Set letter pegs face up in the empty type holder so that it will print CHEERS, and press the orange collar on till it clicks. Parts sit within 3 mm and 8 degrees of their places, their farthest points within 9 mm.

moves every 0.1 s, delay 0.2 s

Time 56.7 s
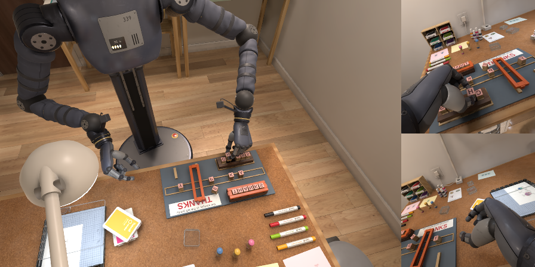C552 R441672341580557482478500402015t515526624i515567625m506543574r490540566l479539560e335651408 L527685367467592477477515596005t515468624i516440625m506455563r490458556l478458551e549623477

L501505500
L500504501
L497503502
L497503501501500503500
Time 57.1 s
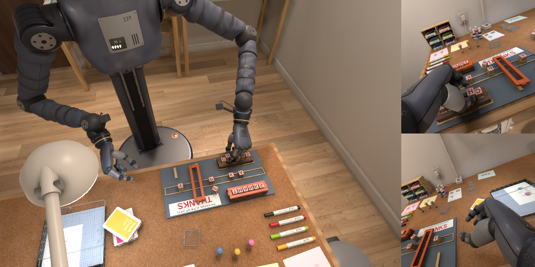C552 R441672341580557482478500402015t515526624i515567625m506543574r490540566l479539560e335651408 L528688367468592477477515596005t515468624i516440625m506455563r490458556l478458551e549624477

L501504499503500506500
L504505498505500508500
L504505498506500509500
L504505498505500508500
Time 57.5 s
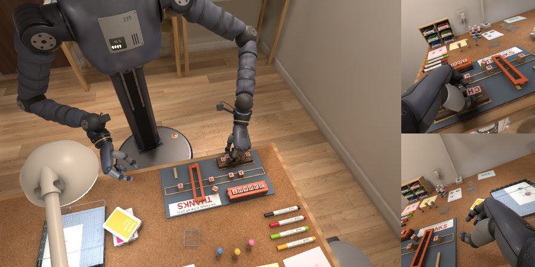C552 R441672341580557482478500402015t515526624i515567625m506543574r490540566l479539560e335651408 L527689367462590480476511596005t515468624i516440625m506455563r490458556l478458551e550623475

L503504499503500506500
L501502499
L501501499501500501500
hold
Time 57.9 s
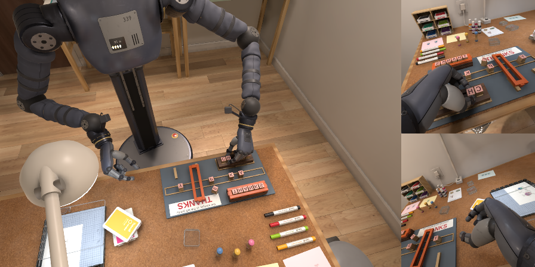C552 R441672341580557482478500402015t515526624i515567625m506543574r490540566l479539560e335651408 L528691367453587486476503597005t515468624i516440625m506455563r490458556l478458551e550623472

hold
Lt501487496r500499500
Lt501494498i501506498
Lt500501500i500499500r500501500
Lt500502500i500498500r500501500
Lt500502500i500497500
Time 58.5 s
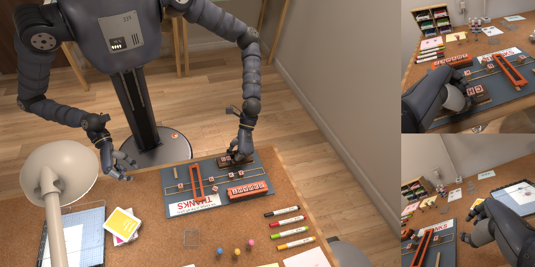C552 R441672341580557482478500402015t515526624i515567625m506543574r490540566l479539560e335651408 L528691366452587486476502597007t516469624i516439625m506455563r490458556l478458551e550623471

Lt500503500i500497500
Lt500503500i500497500
Lt500503500
Lt500503500
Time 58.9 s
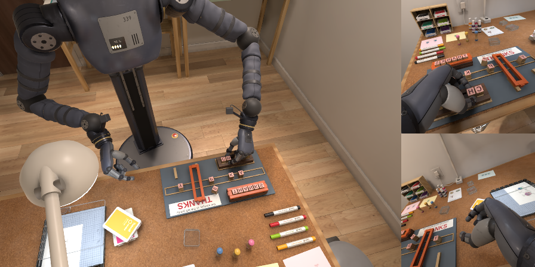C552 R441672341580557482478500402015t515526624i515567625m506543574r490540566l479539560e335651408 L529691366452587486476502597011t516471624i516436625m506455563r490458556l478458551e550623471

Lt499503500
hold
L499498500
L499494500
L499488499499499500500t500500501i500499500m500501503r500501502l500501501
L499481497499497500500i500498500m500501506r500501506l501502505
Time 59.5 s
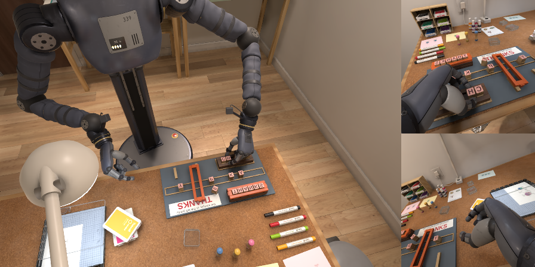C552 R441672341580557482478500402015t515526624i515567625m506543574r490540566l479539560e335651408 L528691366452587487476502597015t516474624i516435625m506455563r490458556l478458551e550622472

L494483491500492500500l500501504
L489491483501485500500i499499500m500500504l501502504
L485498476501480500500m500499504r500500502l500501504
L483503472500476500500r500500502l501501504
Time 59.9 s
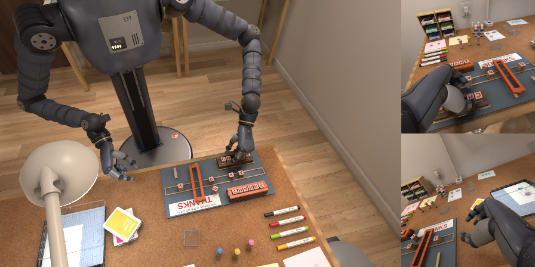C552 R441672341580557482478500402015t515526624i515567625m506543574r490540566l479539560e335651408 L527684364454587482467502594015t516474625i516433625m506456568r490460562l478460555e550623471

L482506469500472500500t499500500m500500502r500500502l500500502
L481507468500471501500m500500502r500500502l500500502e459545472
L482507468500471501500r500500502e456539467
L482507470500473500500e454533465
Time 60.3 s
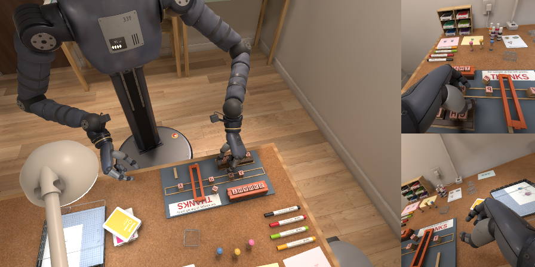C552 R441672341580558482478500402015t515526624i515567625m506543574r490540566l479539560e335651408 L519686350463587467435501576015t515474625i515433625m507456572r490460564l478461559e536641462

L484506475500477500500m500501501l501500500e459524467
L489504484500485499500
L494502492500492499500m500501501
L498501497
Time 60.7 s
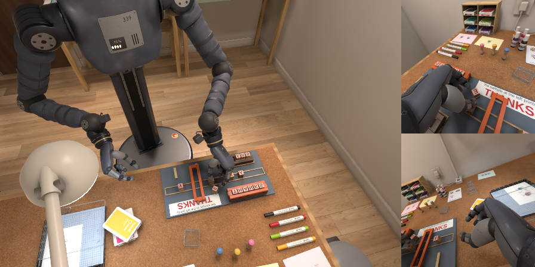C552 R441672341580557482478500402015t515526624i515567625m506543574r490540566l479539560e335651408 L513688338476586455412500547015t515474625i515433625m507456573r490460566l479461560e520651450

hold
hold
L502504499
L505508498
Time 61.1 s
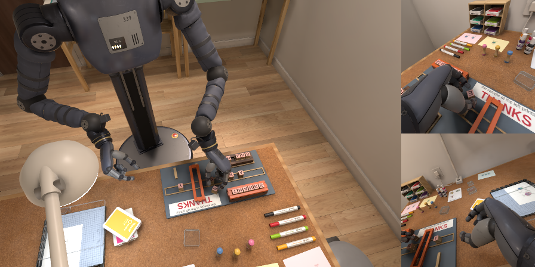C552 R441672341580557482478500402015t515526624i515567625m506543574r490540566l479539560e335651408 L512688337479586454410501543015t515474625i515433625m507457574r490460566l479461560e518652448

L504510499
L502510500t500498500i500502501
L501508500t501495499i501503500
L500505500t500496500i500502500
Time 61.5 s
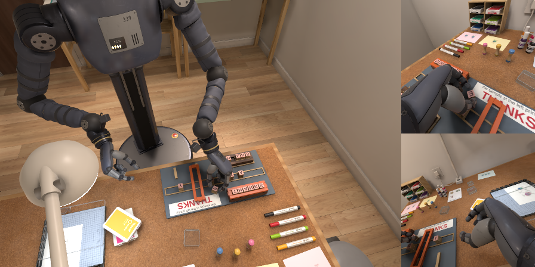C552 R441672341580558482478500402015t515526624i515567625m506543574r490540566l479539560e335651408 L513692336479586454410501543015t515474625i515433625m507457574r490460566l479461560e518652449

L499503500t500495500i500506500
Li500504500
L500501500t500496500i501505500
Lt501495498i501505498
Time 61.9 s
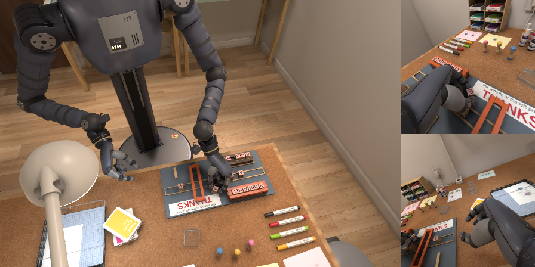C552 R441672341580557482478500402015t515526624i515567625m506543574r490540566l479539560e335651408 L513694336479586454410501543007t515469624i515437626m507457574r490460566l479461560e517652448

Lt501489497i502510497m500500497r500500497l500500498
Lt501484495i502515495
L500499501t501485495i502514495m500500497r500500497l501500497
L500496501t501485495i502515495m500500497r500500497
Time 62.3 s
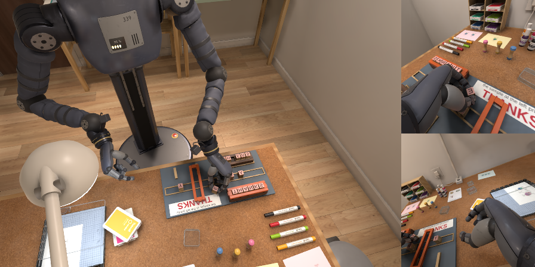C552 R441672341580557482478500402015t515526624i515567625m506543574r490540566l479539560e335651408 L513694336479586454410501543004t515467624i516439625m507457572r490460563l479461558e517652449

L502492503501502500500t502485495m500500497l501499497
L507485510501508498500m500500497r500500497
L512480518500515497500
L517481527500522497500m500500497r500499497l500500498e543474531
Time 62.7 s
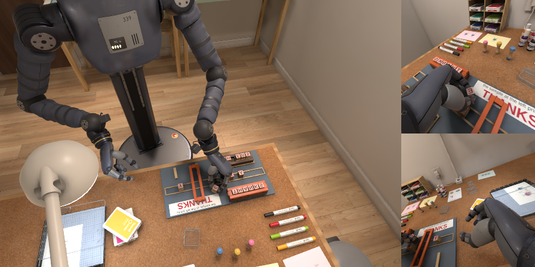C552 R441672341580557482478500402015t515526624i515567625m506543574r490540566l479539560e335651408 L514692337478587456411501546004t515467624i516439625m507457569r490460561l479460555e521651451

L520484532501526496500e549464536
L522485534500528495500m500500497r500499498l500500498
L521486534500529495500
L520488534499529496500
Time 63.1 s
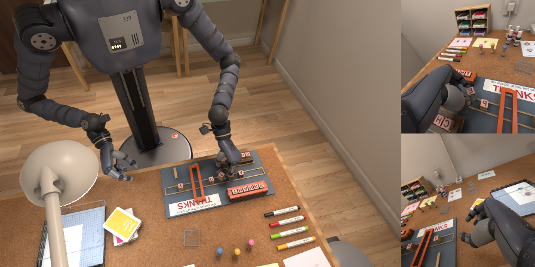C552 R441672341580557482478500402015t515526624i515567625m506543574r490540566l479539560e335651408 L521684350470589465432506573004t515467624i516439625m507456565r490459558l479460553e540637465

L519490533499527496500m500499499r499499499l500499499
L517497527498521497500
L513505518498515498500
L508508509499508499500
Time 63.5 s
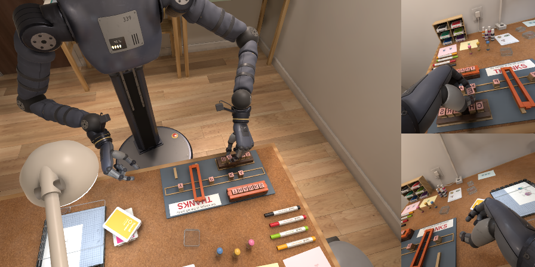C552 R441672341580557482478500402015t515526624i515567625m506543574r490540566l479539560e335651408 L530679365465591478467510594004t515467624i516439625m507456564r490458557l478459552e553617476

L503506503
hold
L499501500
hold
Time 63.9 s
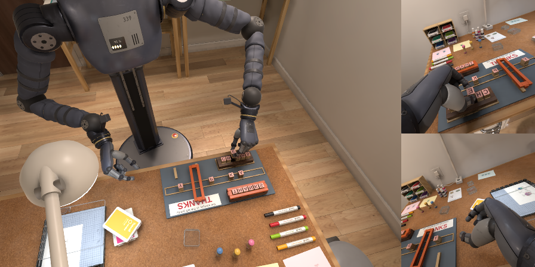C552 R441672341580558482478500402015t515526624i515567625m506543574r490540566l479539560e335651408 L532682368464591480477512597005t515467624i516439625m507455563r490458556l478459551e554614476

hold
hold
L500502500498500498500
L499504501496500497500
L499505501
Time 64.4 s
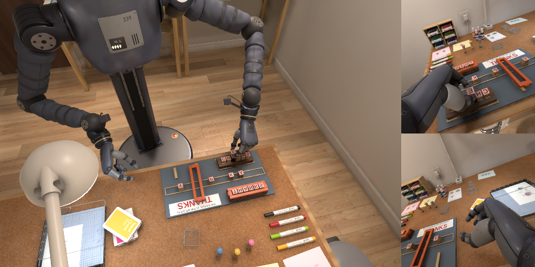C552 R441672341580557482478500402015t515526624i515567625m506543574r490540566l479539560e335651408 L532682368464591480477513596005t515467624i516439625m507455563r490458556l478459551e554615476

L500505500499499499500
L500506500
L500505500499500499500
L500505500
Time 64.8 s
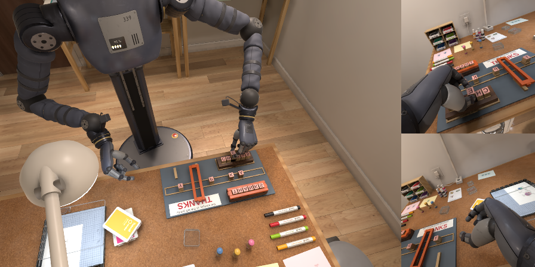C552 R441672341580557482478500402015t515526624i515567625m506543574r490540566l479539560e335651408 L532685369467591476476516596005t515467624i516439625m507455563r490458556l478459551e553617477

L500505500499500499500
L500505500500500499500
L500505500
L499503501
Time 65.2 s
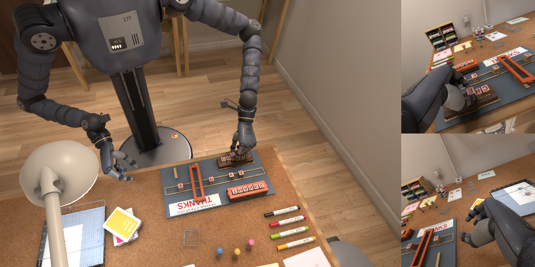C552 R441672341580557482478500402015t515526624i515567625m506543574r490540566l479539560e335651408 L532687368468591475477518596005t515467624i516439625m507455563r490458556l478459551e552618477

L497502502501500501500
L499503500503500505500
L502505499505500508500e508486486
L504506499505500509500e506490485
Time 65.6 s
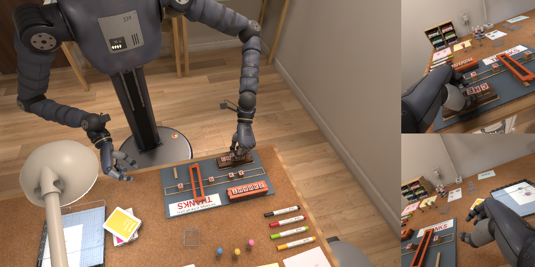C552 R441672341580557482478500402015t515526624i515567625m506543574r490540566l479539560e335651408 L532688369467591476477516596004t515466624i516439625m507455563r490458556l478459551e552618476

L505506499505500509500e502497489
L503505498504500507500
L501503499502500504500
L500502500501500502500
